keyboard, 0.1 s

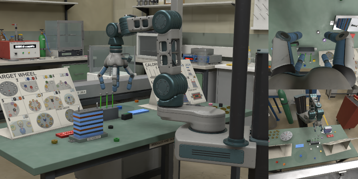R -84 284 1800, 0 100 -1, -100 0 4, 100, tips 0 -59 158, 59 0 158, 0 59 158, -59 0 158. Base. Camera 1342, 0 16 99, 100 -1 0

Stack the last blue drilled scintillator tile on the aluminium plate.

> d14 f3 w24
